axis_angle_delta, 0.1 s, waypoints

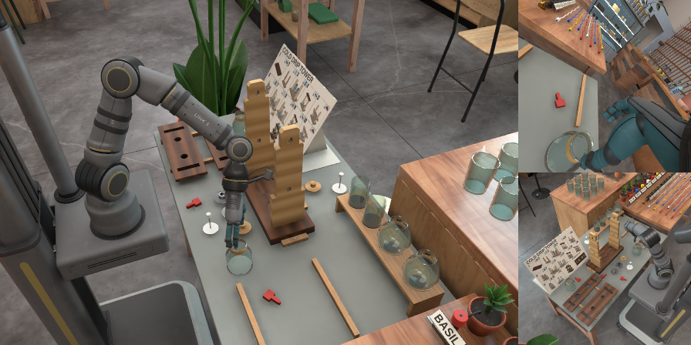R 345 -198 149, 0 -1 -100, -53 -85 0, 65, tips 12 1 104, 18 78 105, 3 78 106. Base. Camera 169 -904 1011, 24 70 -67, 94 -34 -3

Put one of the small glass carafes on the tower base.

position: 0.1 0.5 0.0; rotation: 0.15 0.09 0.98 1.9; gripper: 6.5; thumb: 0.0 0.0 0.0; index: 0.0 0.0 0.0; middle: 0.0 -0.1 -0.1
base: 0.0 0.0 0.0
